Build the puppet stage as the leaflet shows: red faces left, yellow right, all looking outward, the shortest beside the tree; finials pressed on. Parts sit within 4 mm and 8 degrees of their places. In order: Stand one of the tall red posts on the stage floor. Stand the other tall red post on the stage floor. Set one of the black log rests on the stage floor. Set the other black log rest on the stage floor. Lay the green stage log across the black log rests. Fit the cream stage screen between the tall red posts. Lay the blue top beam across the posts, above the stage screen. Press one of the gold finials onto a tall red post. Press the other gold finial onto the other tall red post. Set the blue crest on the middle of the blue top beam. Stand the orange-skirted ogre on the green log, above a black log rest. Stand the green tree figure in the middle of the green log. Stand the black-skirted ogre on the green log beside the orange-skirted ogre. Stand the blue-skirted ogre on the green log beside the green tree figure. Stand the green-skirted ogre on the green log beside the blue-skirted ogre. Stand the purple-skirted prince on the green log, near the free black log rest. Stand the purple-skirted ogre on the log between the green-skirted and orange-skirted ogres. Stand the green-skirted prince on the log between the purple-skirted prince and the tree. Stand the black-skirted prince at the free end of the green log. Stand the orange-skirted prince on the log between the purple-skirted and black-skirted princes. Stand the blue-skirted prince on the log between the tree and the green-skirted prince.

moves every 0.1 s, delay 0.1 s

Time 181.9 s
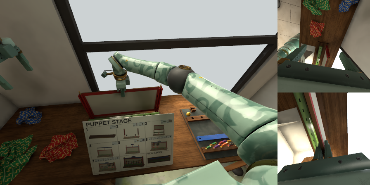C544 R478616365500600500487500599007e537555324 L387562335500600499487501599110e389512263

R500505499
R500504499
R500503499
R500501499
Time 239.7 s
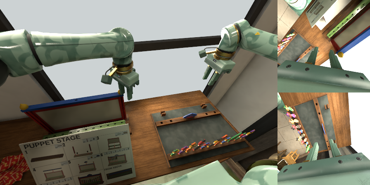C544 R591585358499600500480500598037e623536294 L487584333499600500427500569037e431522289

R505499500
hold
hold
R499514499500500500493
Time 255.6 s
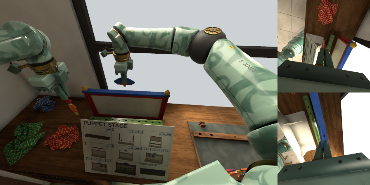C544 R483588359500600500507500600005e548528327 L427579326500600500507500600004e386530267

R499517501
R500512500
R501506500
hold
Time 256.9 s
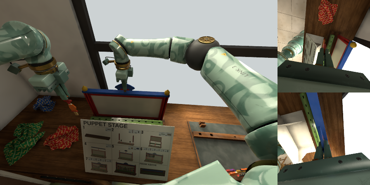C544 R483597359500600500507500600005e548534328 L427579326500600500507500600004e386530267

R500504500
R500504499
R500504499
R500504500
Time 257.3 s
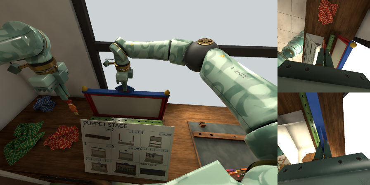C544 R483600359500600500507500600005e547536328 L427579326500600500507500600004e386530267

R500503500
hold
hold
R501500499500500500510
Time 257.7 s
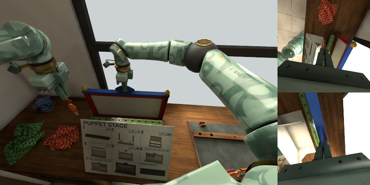C544 R483601360500600500507500600005e547536328 L427579326500600500507500600004e386530267

R501500499500500500506
R500500500
hold
hold
hold
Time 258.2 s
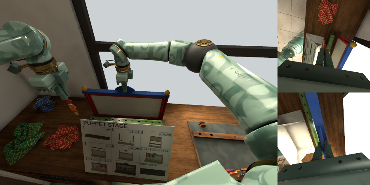C544 R483601359500600500507500600011e547536328 L427579326500600500507500600004e386530267

R500486499 L504511505
R501473499 L509523511
R507466501501497500500 L513533517
R513465502500493500500 L515539520
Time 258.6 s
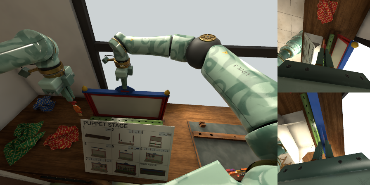C544 R483593359500600500506500600011e548533328 L430586329500600499507501600004e388533269

R520475503500489500500 L516542521
R526489504500485499500 L515542521501500499500
R527496503500483499500 L515539520
R525498503500483500500 L513534518
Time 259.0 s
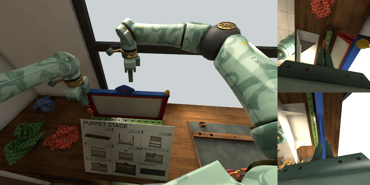C544 R493584361500600501487499599011e555526327 L437605339501600499507501600004e397545277

R524498503499484500500 L508526510
R523498503499484499500 L503517503
R523498503500483499500 L500508500
R523499504500483500500 L500502500
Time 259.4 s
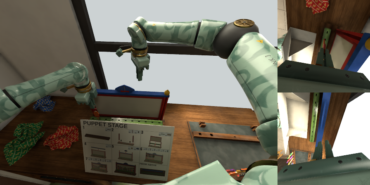C544 R503584363501600500462500593011e564524327 L439615342501600500507500600004e403553280

R526499504500484500500
R528499504500484500500
R526498504500486500500
R522498503500490500500
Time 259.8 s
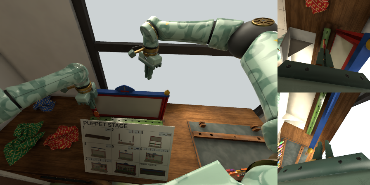C544 R515583365500600500440500580011e574523325 L440616343501600500507500600004e404553280

R513499501500495499500
R504499500
hold
hold
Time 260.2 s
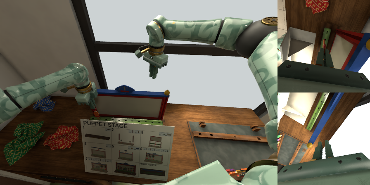C544 R520583366501600500435500576011e578522324 L440615343501600500507500600004e404553280

hold
L500500501
L500501503500499500500
L500502505
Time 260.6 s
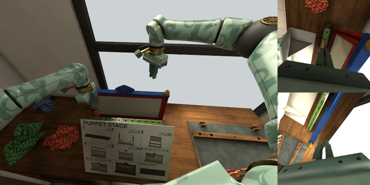C544 R520583366501600500435500576011e578522324 L439616343501600500507500600004e404553280

L500502504
L500503502
L500504500
L500505499
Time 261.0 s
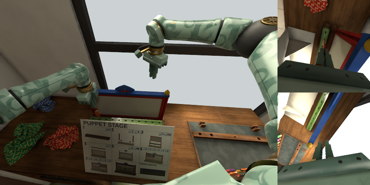C544 R520583366501600500435500576011e578522324 L439617345501600500506500600004e406554281

L500505500
L500504500
L500504499
L500505499
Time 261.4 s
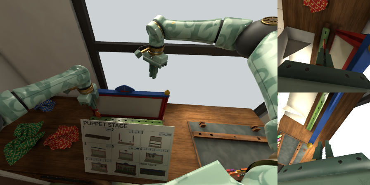C544 R520583365501600500435500576011e578522324 L440619345501600500506500600004e406555281

L500505500
L500505500
L500504499
L500502499
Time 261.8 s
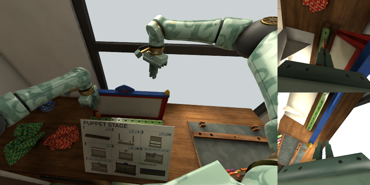C544 R520583366501600500435500576011e578522324 L439622345501600500506500600004e407556281

hold
hold
L500500499500500500510
L500500499500500500507
L500500500
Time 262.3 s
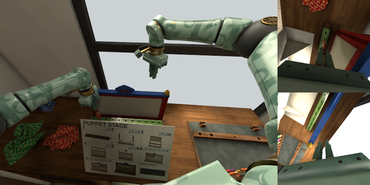C544 R520583366501600500435500576011e578522324 L439622345501600500506500600014e407557281

hold
hold
hold
R500507500500500500529 L500484499
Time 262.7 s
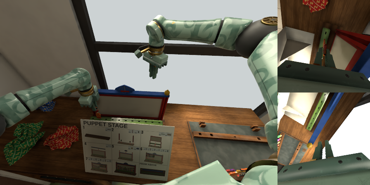C544 R520583366501600500435500576011e578522324 L439622345501600500506500600011e407557281

R500513500 L502470498500499500500
R500509499 L513467494500493500500
L525471490500487500500
L529479488500484500500
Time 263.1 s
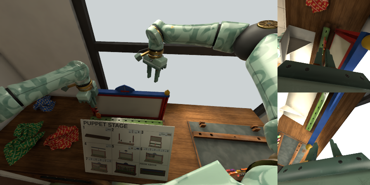C544 R519587366501600500435501576040e578524324 L442612344501600500502500600011e405551281

L530486488499482500500
L528490488499481500500
R500500500 L526491488500481500500
L526491489500482500500
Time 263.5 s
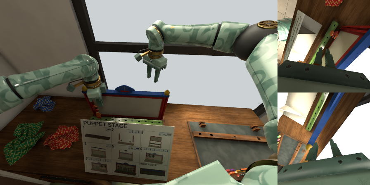C544 R519587366501600500435501576040e578524325 L456605338500600500471500596011e409543284

L527491489500482500500
L529490488500482500500
L529489487500482500500
L529490487500485500500
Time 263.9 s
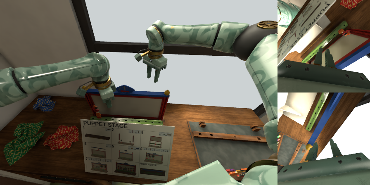C544 R519587366501600500435501576040e578524325 L467601334500600500449500586011e413539286

L526491489500489500500
L515495493500494499500
L504498497500498499500
hold
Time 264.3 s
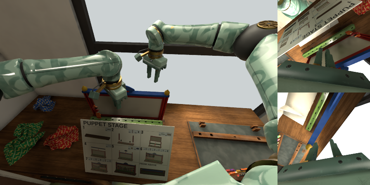C544 R519587366501600500435500576040e578524325 L477598329500600500435500576011e418534288

hold
L500500500
L501500500 B499497496
B496493488
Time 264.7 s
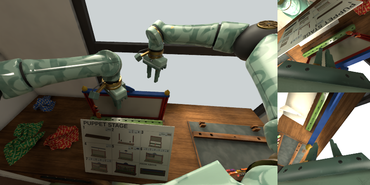C544 R519587366501600500435500576040e578524325 L477598329500600500434500575011e418534288

B493488480
B491483472
B488478465
B486474458
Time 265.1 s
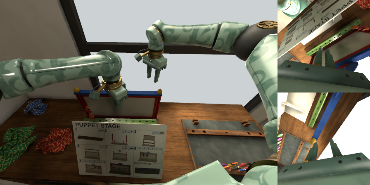C544 R520587366501600500435501576040e579524325 L477598329501600500434500576011e419534288

B484471452
B481468447
B480465443
B479463440
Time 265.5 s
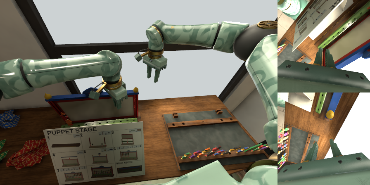C544 R520587365501600500435501576040e579524324 L477598329500600500434500576011e419534287

B478462437
B477461435
B477461435
B477461436
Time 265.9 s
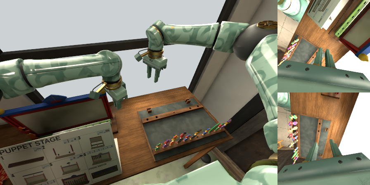C544 R519587366501600500435501576040e578524324 L477598329500600500434500576011e418534287

B478462438
B479464441
B480466444
L498499499500500500500 B482469449
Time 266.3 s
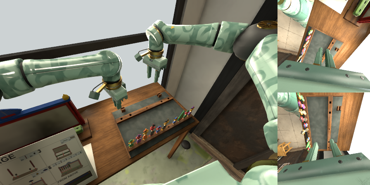C544 R519587366500600500435500576040e578524324 L477598329500600500434500576011e418534287

B485473455
R499499499 L499500499 B487477461
B489480468
B492485476
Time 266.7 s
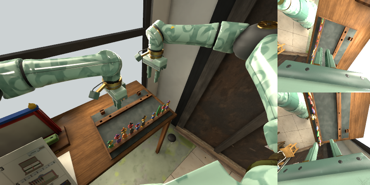C544 R519587366500600500435500576040e578524325 L477598329500600500434500576011e418534288

B495490484
B497495492
hold
hold
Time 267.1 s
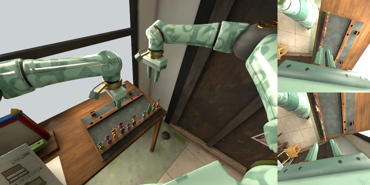C544 R519587366500600500435500576040e578524325 L477598329500600500434500576011e418534288

hold
hold
R501502499 L501501499500500500529
R500514499 L500511499
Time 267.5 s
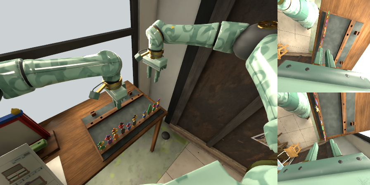C544 R520587366501600500435501576040e578524325 L477598329500600500434500576011e418534288

R500528498 L500523498
R501541498 L501535498
R502548498 L501542498
R502551498 L501545497500501500500
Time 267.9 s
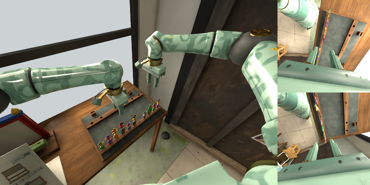C544 R520598365501600500435501576040e578530326 L477607329500600500434500576040e419541288

R501552498 L501545496
R501552497 L500541497
R501551497 L500535499
R501548498 L500525499
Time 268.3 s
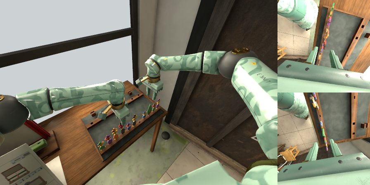C544 R520622364501600499435501576040e577543326 L478627327500600500435500576040e420553287

R501543499 L500516499
R501531499 L500507499
R500519499 L500502499
R500509500
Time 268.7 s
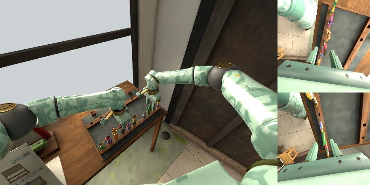C544 R521641363501600499435501576040e573554326 L478635327500600500435500576040e422559286

hold
hold
hold
R500499499500500500460 L500499500500500500460
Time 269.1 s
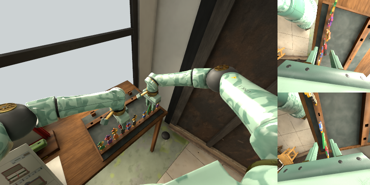C544 R521643363500600500435500576040e573555326 L477635327500600500435500576040e422559286

hold
hold
hold
hold
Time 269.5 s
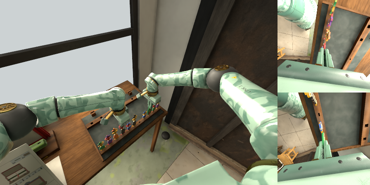C544 R521643363500600500435500576004e573555326 L477635327500600500435500576004e422559286

hold
R500490499 L500491499
R500479499 L500480499
R500467499 L500468499
R500458499 L500458499
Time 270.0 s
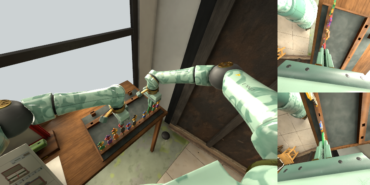C544 R521637363500600500435500576004e574553326 L477629327500600500435500576004e421556287

R500452499 L500452499
R499450498499501500500 L500449500
R491454496499504500500 L500448500
R481462492500507500500 L497450500
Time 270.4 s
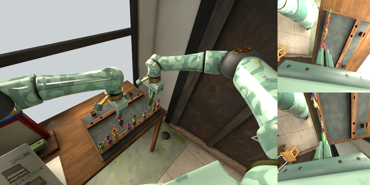C544 R520616363500600500436500577004e578541326 L477608327500600500435500576004e418543288

R471476487500511500500 L481459504499505500500
R464490484500516500500 L465468509499510500500
R462497484500517500500 L458472511500514500500
R465498486500517500500 L458474511500516500500
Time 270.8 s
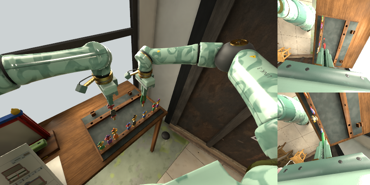C544 R507607357501600500452500588004e572536328 L467591330500600500444501583004e412532285

R468497486500518501500 L460475510500517500500
R468498485500518501500 L462475509500518501500
R465498484500517501500 L462475510500517501500
R464498484500517500500 L461475510500517500500
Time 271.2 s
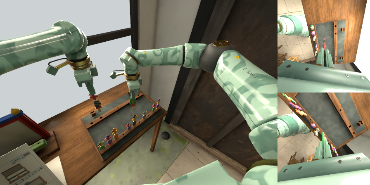C544 R490606350500600500481500598004e557537329 L447578336500600500471500596004e402529279

R466497485500514500500 L459475510500517500500
R471497488500510501500 L460474510500515501500
R484499493500505501500 L466477509501511501500
R496500497 L474482507501508501500
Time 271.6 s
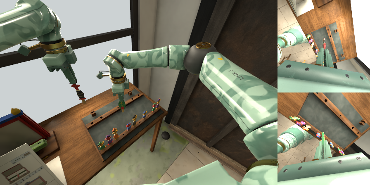C544 R478605346500600500497500600004e548538328 L432568340501600500491500600004e399527277

R501500499500500500500 L486490504
hold
R500499500 L500500500500500500500
hold
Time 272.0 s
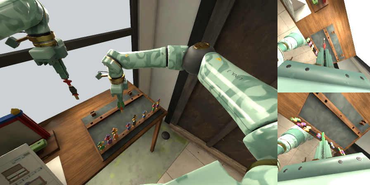C544 R478606345500600500497500600004e547538328 L426565341500600500496500600004e398525276

hold
B500501501
B501505506
B504514517
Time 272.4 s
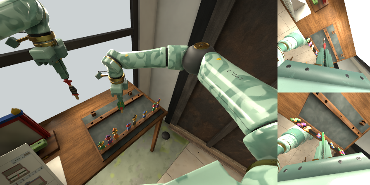C544 R477605345500600500497500600004e546538328 L426565341500600500497500600004e398525276

B506524530
B508533541
B509541551
B511548559
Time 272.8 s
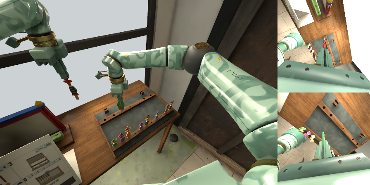C544 R477605345500600500497500600004e551538327 L426565341500600500496500600004e402525278

B512553566
L499499498 B512557571
B512560574
B512561575
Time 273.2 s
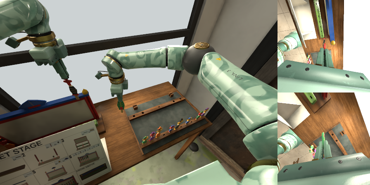C544 R478606345500600500497500600004e546538327 L426565341500600500496500600004e398525276

B512560574
B512557570
B511552565
B510546558
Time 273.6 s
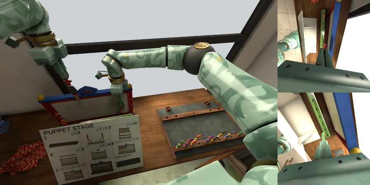C544 R478605345500600500497500600004e553538327 L426565341501600500496500600004e403525279

B509539549
B507531538
B505522527
B503512515
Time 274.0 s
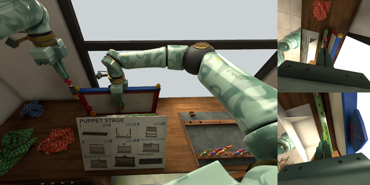C544 R478605345501600500497500600004e550538328 L426565341501600500497500600004e401525277

hold
hold
hold
hold
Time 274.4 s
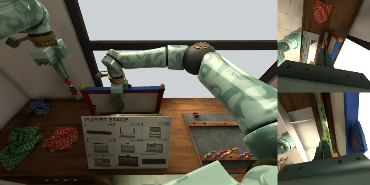C544 R477605345500600500497500600004e546538328 L426565341500600500497500600004e398525276

L498500499500500500500
hold
hold
hold
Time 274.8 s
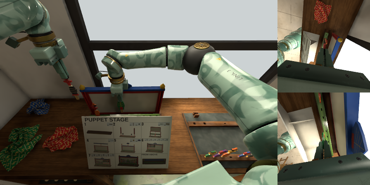C544 R478605345500600500497500600004e547538328 L426565341500600500497500600004e399525276

hold
hold
R501509501 L500515501
R503519503 L500531503
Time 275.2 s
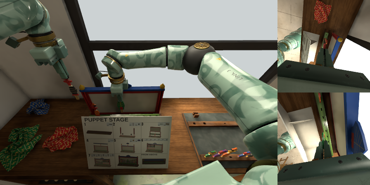C544 R478606346500600500497500600004e547538328 L426565342500600500497500600004e399525276

R503525504 L500543505
R502525504500501499500 L500550505500501500500
R501520502 L500554505
R501514500 L500553505
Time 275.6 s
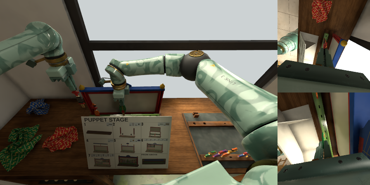C544 R479617347501600499498501600004e546544328 L426586344500600499497501600004e398537277

R501507499 L500551505
L501547505
L501534503
R500499500 L500521501
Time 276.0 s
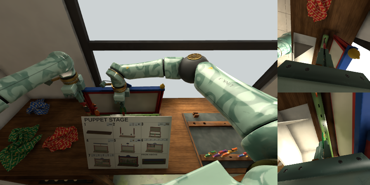C544 R479619347501600500498500600004e545546327 L426608346500600499497501600004e400550278

L500509500
hold
hold
R500500500 L500500500
R500501502 L500501502
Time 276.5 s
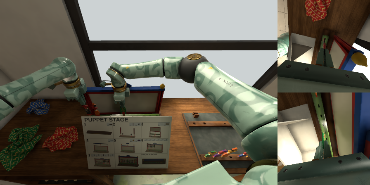C544 R479619347501600500498500600004e545546327 L426612346500600500497500600004e401554278

R500502504 L500502504
R500502505 L501502505500501500500
R501503503 L500502503
R500504501 L500503501500500500500
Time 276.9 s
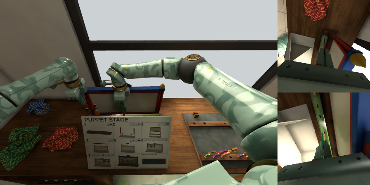C544 R479620349501600499498501600004e544547327 L426613348501600500498500600004e403554279

R500504500 L500505499
R500504499500499500500 L501505499
R500505499 L500505499
R500505500 L500505499
